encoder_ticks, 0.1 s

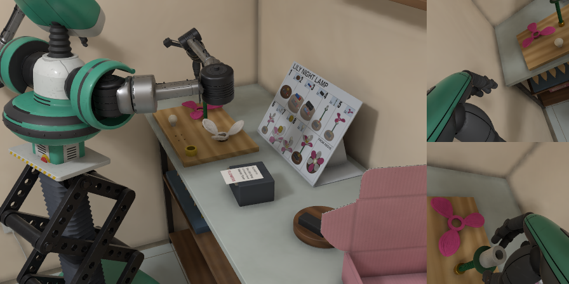R joints 99 47 -83 108 66 -72 49, 548 -105 1003, 0 -1 -100, 97 25 0, 42, tips 15 18 125, 24 75 126, 6 75 126, -10 40 66, -22 40 60. L joints 1 68 64 140 103 -109 23, 283 320 1137, -1 -1 -100, -96 29 0, 96, tips 15 12 123, 21 -106 124, 4 -106 125, -13 -107 122, -28 -104 102. Torso joints 232. Base. Camera -673 -1237 1649, 65 59 -47, 65 -76 -4
3177,2586,1099,3282,2794,1228,2611,42,15,18,125,24,75,126,6,75,126,-10,40,66,-22,40,60,2064,2824,2773,3636,3225,809,2308,96,15,12,123,21,-106,124,4,-106,125,-13,-107,122,-28,-104,102,232,0,0,2048

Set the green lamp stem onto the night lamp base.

3177,2586,1099,3282,2794,1228,2611,35,15,24,125,24,69,126,6,70,126,-10,40,66,-21,40,60,2064,2824,2773,3636,3225,809,2308,96,15,12,123,21,-106,124,4,-106,125,-13,-107,122,-28,-104,102,232,0,0,2048
